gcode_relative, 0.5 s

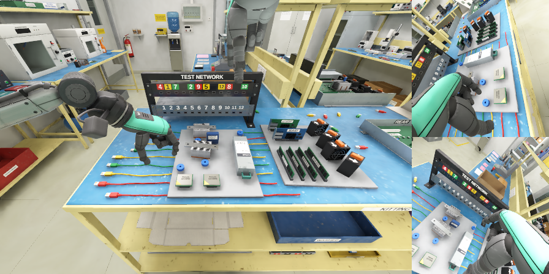R 493 -57 351, 0 0 -100, 100 0 0, 72, tips 15 -12 123, 16 105 124, 6 44 74, -10 40 66, -22 39 60. L 454 121 140, 0 0 -100, -46 89 0, 38, tips 15 -10 125, 16 -82 126, 6 -43 74, -10 -40 66, -21 -39 59. Base. Camera 158 1 433, 79 0 -61, 0 -100 0

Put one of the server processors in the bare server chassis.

T1 G91 G1 X0.0 Y0.0 Z0.0 A0.0 B0.0 C0.0 S71.7
T2 G91 G1 X9.2 Y-46.2 Z-63.1 A0.4 B0.0 C-22.3 S41.6
T2 M100 (thumb) 0.0 7.7 0.0
T2 M100 (index) 0.0 -9.4 0.1
T2 M100 (middle) 0.0 0.2 1.7
T2 M100 (ring) 0.1 0.3 0.5
T2 M100 (little) -0.2 -0.1 1.4
